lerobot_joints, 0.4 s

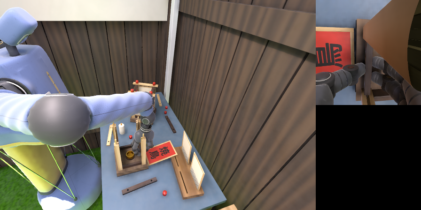R joints 115 32 -126 111 -67 19 -31, 678 -186 839, -14 -4 -99, -95 -27 15, 7, tips 0 -15 176, 15 14 178, -15 15 178. Torso joints 590. Base. Camera 735 -776 1626, 4 80 -60, 100 -1 5
{"j1.pos": 115.0, "j2.pos": 31.9, "j3.pos": -126.1, "j4.pos": 111.5, "j5.pos": -66.5, "j6.pos": 18.8, "j7.pos": -31.4, "grip.pos": 5, "thumb_x.pos": 0.0, "thumb_y.pos": -15.5, "thumb_z.pos": 176.1, "index_x.pos": 15.2, "index_y.pos": 14.1, "index_z.pos": 177.9, "middle_x.pos": -15.2, "middle_y.pos": 14.5, "middle_z.pos": 177.6, "t1.pos": 590.2, "forward.pos": 0.0, "left.pos": 0.0, "turn_left.pos": 0.0}

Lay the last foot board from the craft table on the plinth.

{"j1.pos": 115.0, "j2.pos": 31.9, "j3.pos": -126.1, "j4.pos": 111.5, "j5.pos": -66.5, "j6.pos": 18.7, "j7.pos": -31.4, "grip.pos": 8, "thumb_x.pos": 0.0, "thumb_y.pos": -18.4, "thumb_z.pos": 176.2, "index_x.pos": 15.2, "index_y.pos": 17.1, "index_z.pos": 178.1, "middle_x.pos": -15.2, "middle_y.pos": 17.5, "middle_z.pos": 177.8, "t1.pos": 590.2, "forward.pos": 0.0, "left.pos": 0.0, "turn_left.pos": 0.0}
